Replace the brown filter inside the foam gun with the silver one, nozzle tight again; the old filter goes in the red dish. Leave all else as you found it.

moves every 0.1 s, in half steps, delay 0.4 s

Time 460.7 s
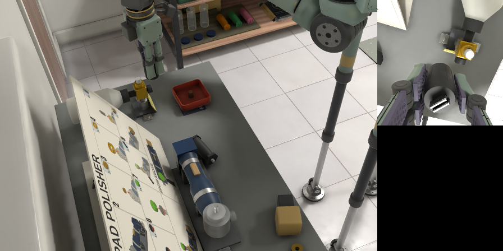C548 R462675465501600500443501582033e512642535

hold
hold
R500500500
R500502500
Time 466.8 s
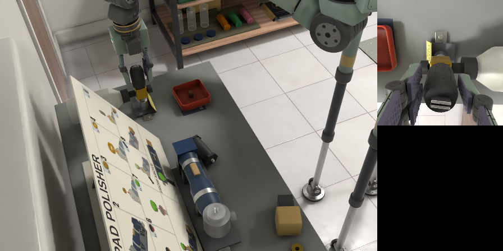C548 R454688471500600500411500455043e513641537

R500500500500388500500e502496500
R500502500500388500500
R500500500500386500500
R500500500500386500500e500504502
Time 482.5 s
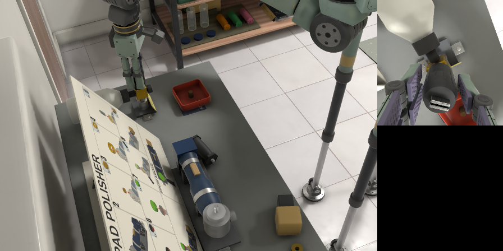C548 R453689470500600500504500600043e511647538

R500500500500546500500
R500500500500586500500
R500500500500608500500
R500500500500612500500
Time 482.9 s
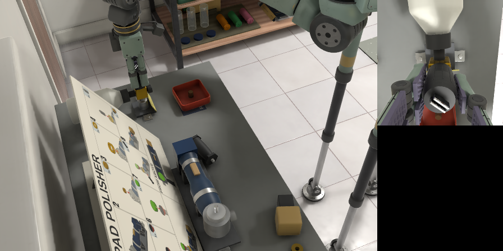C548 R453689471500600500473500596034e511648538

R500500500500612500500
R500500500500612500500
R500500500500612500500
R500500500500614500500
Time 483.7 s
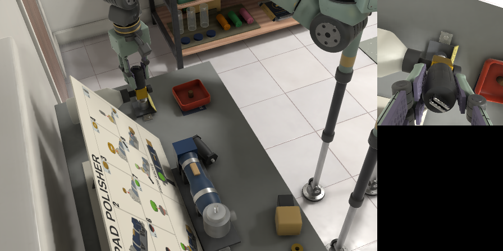C548 R453689470500600499588500548033e514640537

R500500502500614500500
R500500502500612500500e498502500
R500500502500614500500e498506502
R500500502500616500500
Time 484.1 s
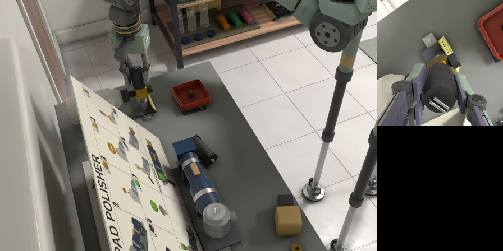C548 R453689470500600500595500469033e515637537

R502500502500616500500e500502500
R502500502500610500500
R502500502500594500500
R502500502500572500500e500500502
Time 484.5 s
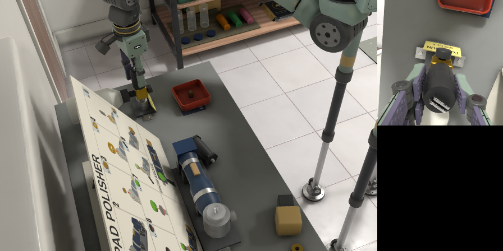C548 R453689470500600500543500410033e514638537

R502500502500542500500
hold
hold
hold
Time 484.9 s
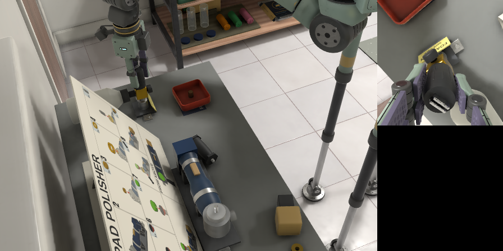C548 R453689470500600500474500404033e515636536

R502500500500544500500e502500502
R502500500500590500500e498508502
R502500500500610500500
R502500500500602500500e502498502
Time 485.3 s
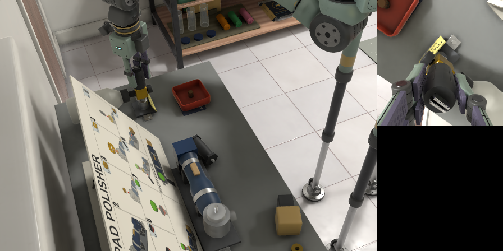C548 R453689470500600500449500414033e514637536

R502500500500566500500
hold
R502500500500504500500
hold
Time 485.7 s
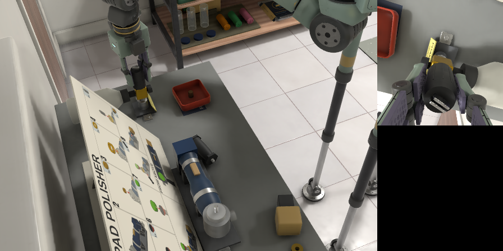C548 R453689470500600500413500450033e514637536

R502500500500506500500
R502500500500536500500
R502500500500568500500
R502500500500586500500
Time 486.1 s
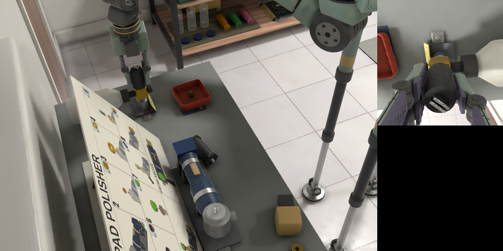C548 R453689471500600500403500478033e514637536

R502500500500584500500e510482498
R502500500500554500500
hold
hold
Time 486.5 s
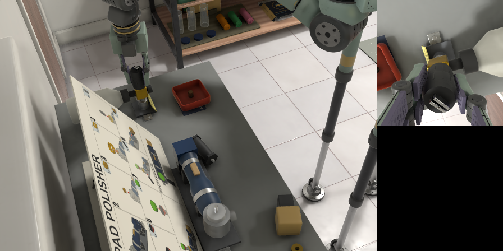C548 R453689471500600500400500502033e515635536

hold
R500500500500500500510
hold
hold
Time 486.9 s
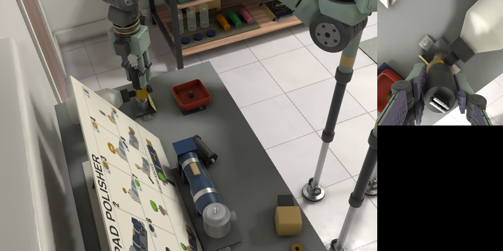C548 R453689471500600500409500541033e516632535

R500500500500490502500
R500500500500452500500
R500500500500412500500
R500502500500390500500
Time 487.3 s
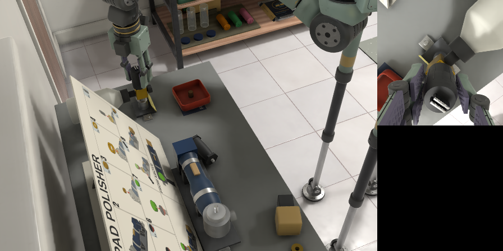C548 R453689471501600500409500542042e516632535

R500500500500386500500
R500500500500388500500
R500500498500388500500
R500500500500386500500
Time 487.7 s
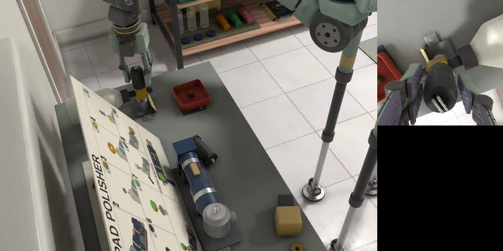C548 R453689471500600500400500500043e515635536

R500500500500388500500
R500500500500386500500e490530502
R500502498500386500500
R500500500500388500500
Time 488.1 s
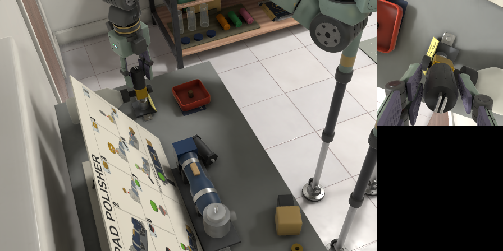C548 R453689471500600500432500427043e513640537

R500500500500394500482
R500500500500432500500e500500500
R500502500500474500480
hold
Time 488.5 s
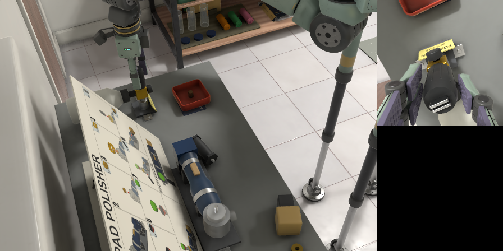C548 R453689470500600500508500400043e511646538

R500500502500506500500
R500500502500544500500
R500500502500584500500
R500500502500606500500
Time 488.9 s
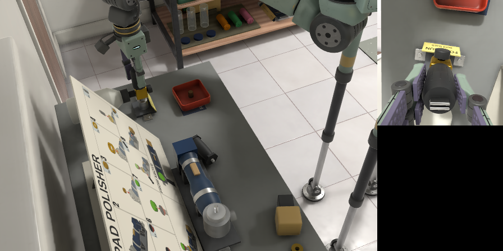C548 R453689470500600500547500412034e511647538

R500500502502616500500
R500500500502602500500
R502500502502582500500
R502500500504554500500
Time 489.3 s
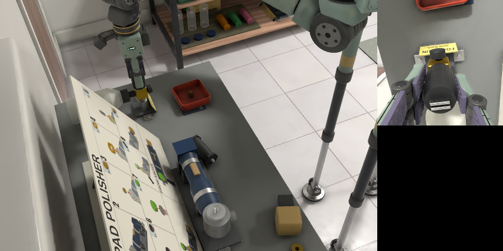C548 R453689470500600499512499401034e511646538

hold
hold
hold
R500500502500508500515
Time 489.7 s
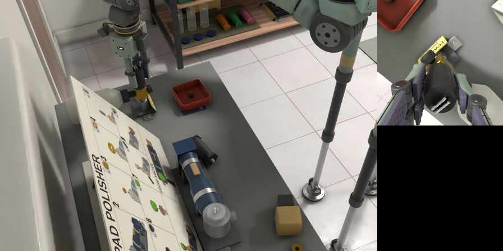C548 R453689470499600500454500411034e513641537

hold
hold
hold
hold
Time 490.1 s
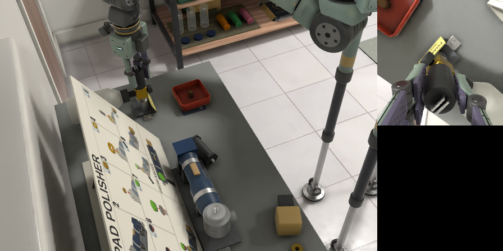C548 R453689470500600500450500413033e513641537

hold
R500492500500500500540
R500476500500500500540
R500450498500500500540
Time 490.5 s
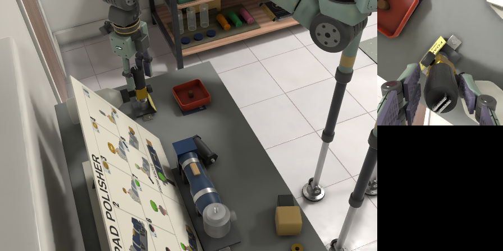C548 R453689471500600500448500415048e513640537

R500424500500500500538
R508414500500500504500
R524424505500500508500
R550440509498500516540
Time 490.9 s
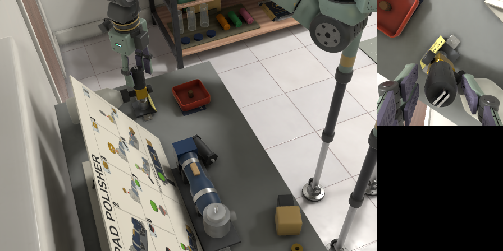C548 R453687471500600500447500415053e514639537

R578462514495500524534e554496569
R596478517495500530500e558518584
R598486519493500530500e564520582
R584492516495500526500e562510564
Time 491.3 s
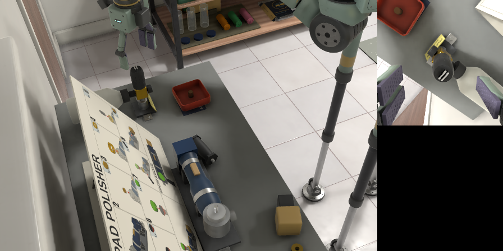C548 R457669471496600500447498415090e517632535

R560496512496500518500
R536500505498500510500
R516500502
hold
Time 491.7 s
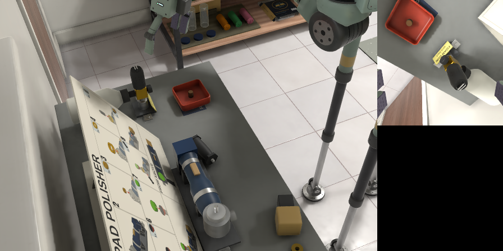C548 R476664474475597497449484415120e530632550

hold
hold
hold
hold
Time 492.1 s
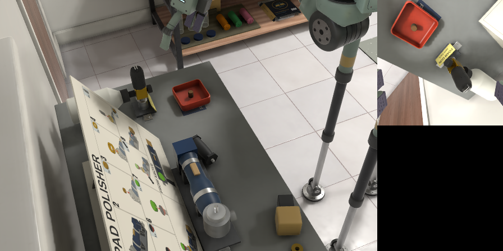C548 R483664475468595496451479415120e537633556

hold
hold
hold
hold
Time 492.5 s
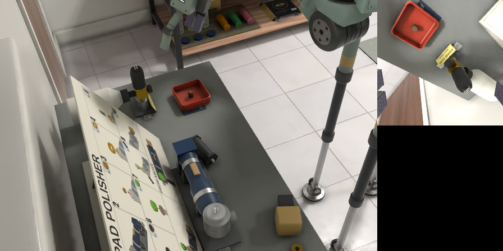C548 R482664475468595496451480415120e537633556

hold
hold
hold
hold
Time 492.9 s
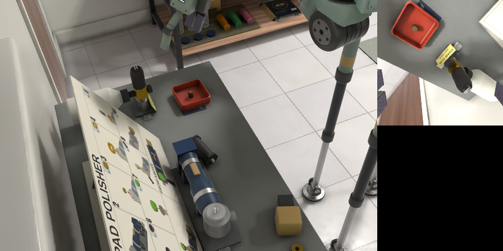C548 R482664475468595496451480415120e537633556

done
